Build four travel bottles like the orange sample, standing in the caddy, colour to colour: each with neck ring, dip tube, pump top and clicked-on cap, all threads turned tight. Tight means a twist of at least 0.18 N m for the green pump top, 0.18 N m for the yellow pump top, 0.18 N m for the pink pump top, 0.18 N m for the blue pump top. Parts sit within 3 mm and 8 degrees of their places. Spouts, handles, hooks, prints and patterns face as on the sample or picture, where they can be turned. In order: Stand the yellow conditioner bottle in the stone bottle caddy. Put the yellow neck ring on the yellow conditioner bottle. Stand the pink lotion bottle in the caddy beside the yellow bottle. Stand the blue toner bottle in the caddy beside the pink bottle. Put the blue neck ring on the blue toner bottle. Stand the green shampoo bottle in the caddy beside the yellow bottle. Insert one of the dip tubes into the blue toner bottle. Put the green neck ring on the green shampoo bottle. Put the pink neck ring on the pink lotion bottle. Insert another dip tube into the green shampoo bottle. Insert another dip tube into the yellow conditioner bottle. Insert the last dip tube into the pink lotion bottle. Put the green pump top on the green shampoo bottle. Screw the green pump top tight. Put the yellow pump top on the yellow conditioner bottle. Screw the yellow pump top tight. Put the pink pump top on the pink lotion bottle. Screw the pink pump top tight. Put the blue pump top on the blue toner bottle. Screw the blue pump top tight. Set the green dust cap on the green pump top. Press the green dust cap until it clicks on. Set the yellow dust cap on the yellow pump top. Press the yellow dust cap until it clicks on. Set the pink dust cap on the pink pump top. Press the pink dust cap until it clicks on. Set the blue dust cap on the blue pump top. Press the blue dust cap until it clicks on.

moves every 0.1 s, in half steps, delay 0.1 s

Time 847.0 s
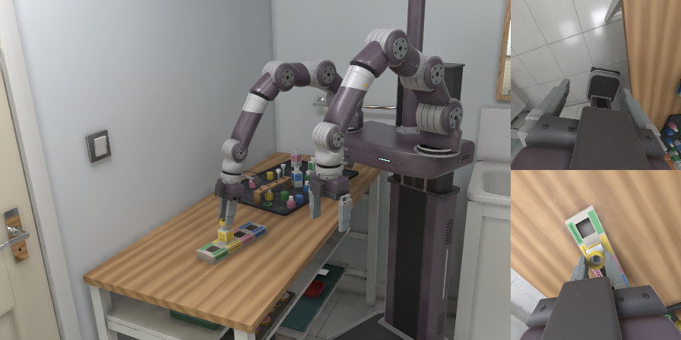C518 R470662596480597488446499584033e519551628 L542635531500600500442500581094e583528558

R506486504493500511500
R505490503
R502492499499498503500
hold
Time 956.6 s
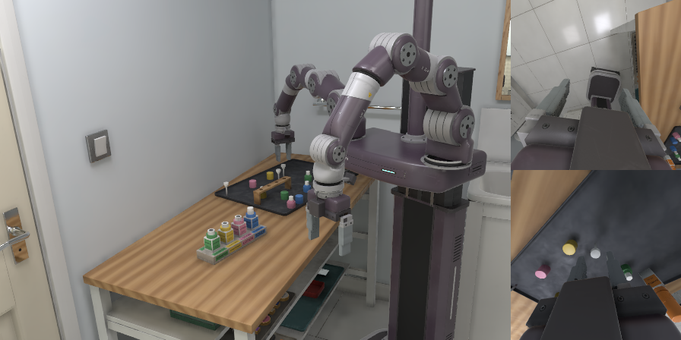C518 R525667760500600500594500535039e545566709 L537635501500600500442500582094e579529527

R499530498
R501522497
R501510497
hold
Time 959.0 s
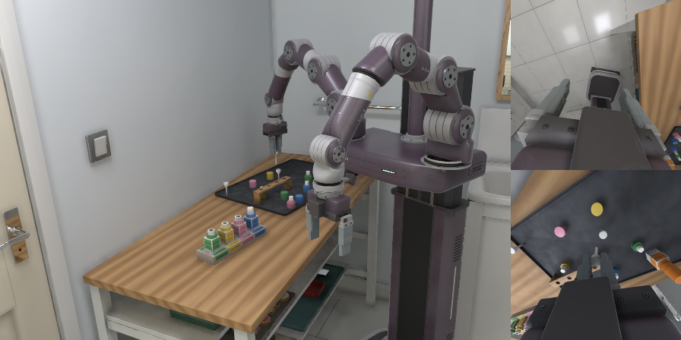C518 R515649734500600501582499557019e538538694 L537635501500600500442500582094e579529527

R459482381496468501500
R461484380496468501500
R460486378497468499500
R458488379498468501500
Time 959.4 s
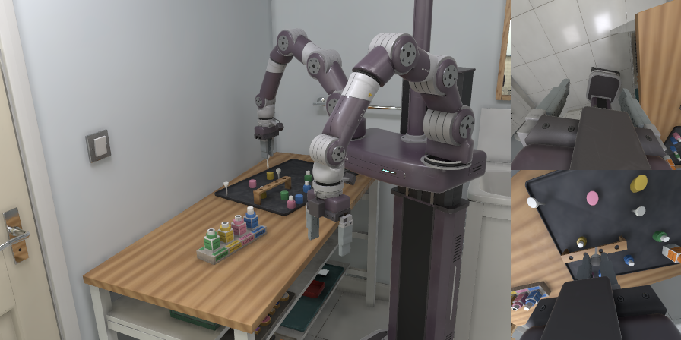C518 R506645709500600501567500574019e532529680 L537635501500600500442500582094e579529527

R458490379498468501500
R459490381498468501500
R461490380498468501500
R460492378498468501500
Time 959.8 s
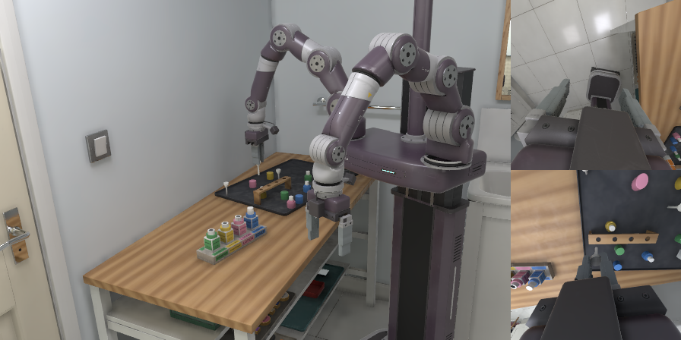C518 R496643681500600501546499589019e525524661 L537635501500600500442500582094e579529527

R458492379496468501500
R458494379496468499500
R458494379498468501500
R460496378498468501500
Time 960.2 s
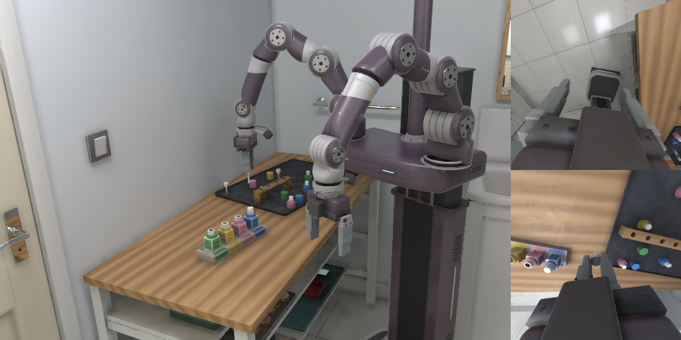C518 R487642659500600501527499596019e521523650 L537635501500600500442500582094e579529528

R460496378498468501500
R458496379498468501500
R458498379496468501500
R460500378496468501500
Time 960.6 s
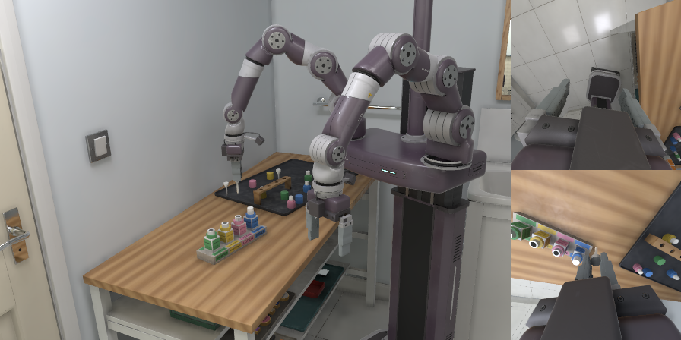C518 R477641631500600501501499600019e516526631 L537635501500600500442500582094e579528528

R458502379498468501500
R458504379498468501500
R459506381498468501500
R464508392498470501500
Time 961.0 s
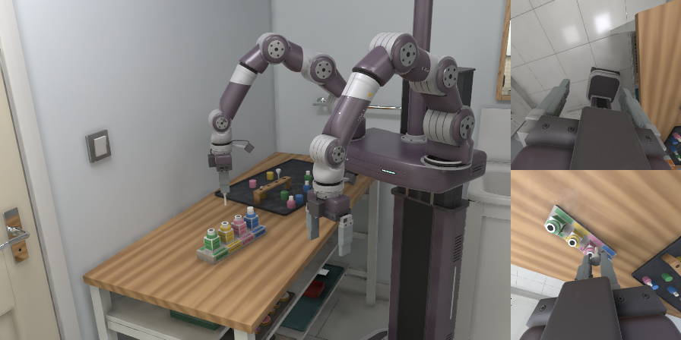C518 R469641609500600501480499598019e513531620 L537635501500600500442500582094e579528528

R469510405498474501500
R476514426498480501500
R482516445498484501500
R488514464499490503500
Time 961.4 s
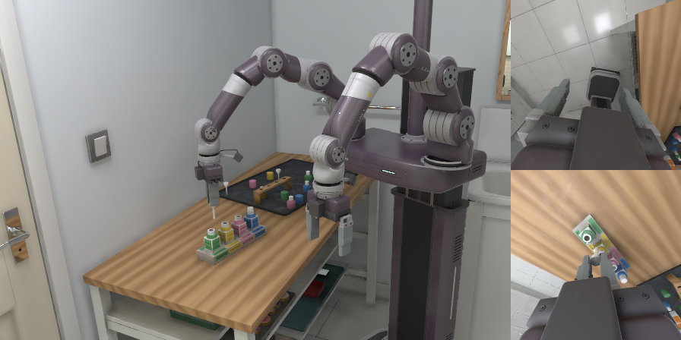C518 R462644589501600501462499593019e510539609 L537635501500600500442500582094e579528528

R496512482
R500508494
hold
hold
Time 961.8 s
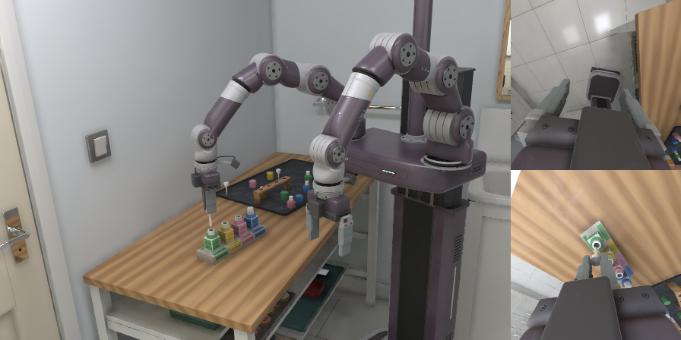C518 R460647584500600500458499591019e508543606 L537635501500600500442500582094e579528528

hold
hold
hold
R503496501
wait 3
R501498502
hold
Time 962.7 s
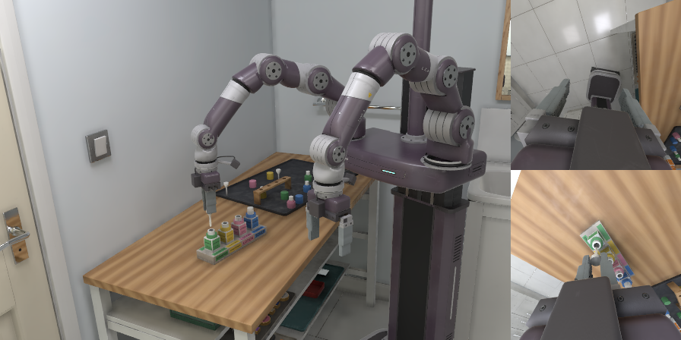C518 R460647584500600500458499591019e508543606 L537635501500600500442500582094e579528528

R503498501
hold
hold
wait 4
R501508504499498498500
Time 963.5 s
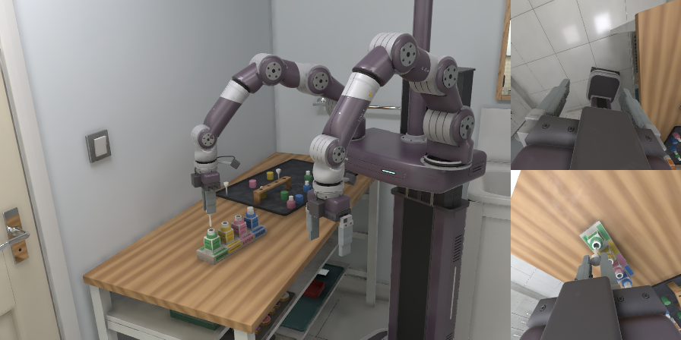C518 R460647584500600500458499591019e508543606 L537635501500600500442500582094e579528528

R501518504
R501528502497500499500
R503536501
R503538501
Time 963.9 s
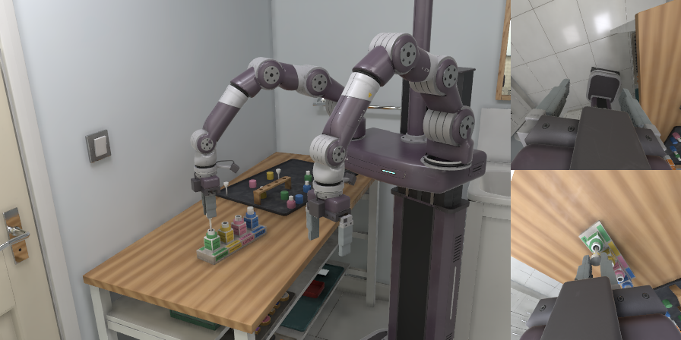C518 R460652585501600499458501591019e507546606 L537635501500600500442500582094e579528528

R503536501
R502528499
R502520499
R502514499
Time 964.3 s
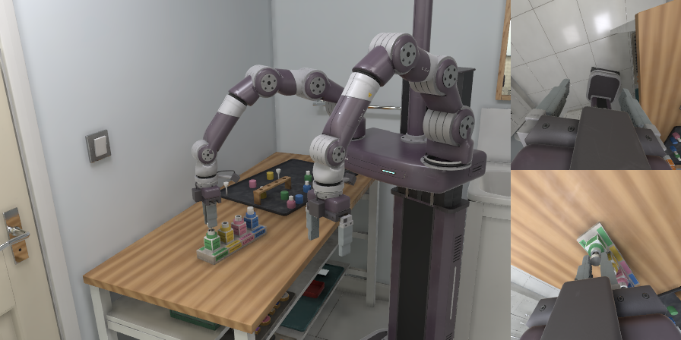C518 R460659585501600499458501591019e505552606 L537635501500600500442500582094e579528528

R503514501
R503512501
R503508501
hold
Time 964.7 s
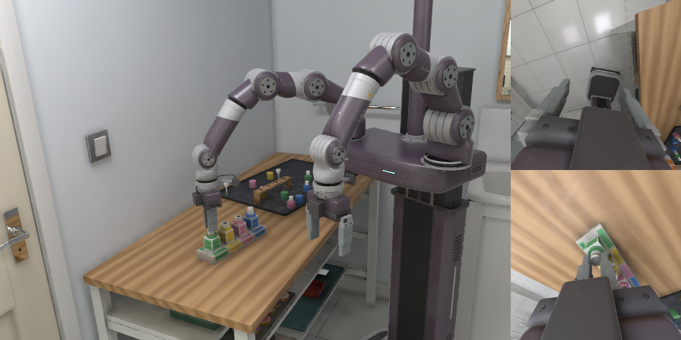C518 R460662585501600499458501591019e504554605 L537635501500600500442500582094e579528528

hold
hold
R502498499500500500510
hold
hold
